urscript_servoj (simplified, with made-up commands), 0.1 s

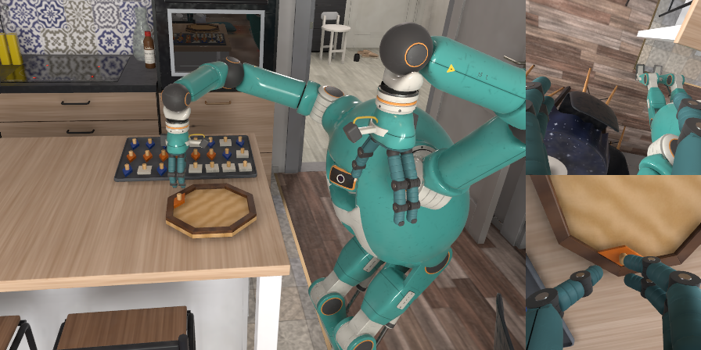R joints 124 57 -84 83 106 -89 -16, 574 -135 78, 2 3 -100, 37 93 4, 22, tips 0 -20 146, 12 19 146, -12 19 147. L joints 46 141 -2 88 140 -110 100, 336 426 321, 0 0 -100, 0 -100 0, 126, tips 0 75 145, 12 -74 147, -12 -74 147. Torso joints 395. Base. Camera 752 968 702, -31 -82 -48, -94 34 3
right: servoj([2.1641, 0.9878, -1.4652, 1.4412, 1.8552, -1.5487, -0.2755])
right: rq_move(211)
right: set_thumb([0.000, -0.020, 0.146])
right: set_index([0.012, 0.019, 0.146])
right: set_middle([-0.012, 0.019, 0.147])
left: servoj([0.8110, 2.4630, -0.0384, 1.5399, 2.4354, -1.9120, 1.7479])
left: rq_move(0)
left: set_thumb([0.000, 0.075, 0.145])
left: set_index([0.012, -0.074, 0.147])
left: set_middle([-0.012, -0.074, 0.147])
set_torso([0.395])
set_base([0.000, 0.000, 0.0000])

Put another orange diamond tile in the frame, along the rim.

right: servoj([2.1670, 1.1126, -1.4710, 1.5653, 1.8693, -1.5448, -0.2673])
right: rq_move(209)
right: set_thumb([0.000, -0.021, 0.145])
right: set_index([0.012, 0.020, 0.146])
left: servoj([0.8133, 2.4643, -0.0381, 1.5386, 2.4360, -1.9139, 1.7476])
set_base([0.000, 0.000, -0.0002])
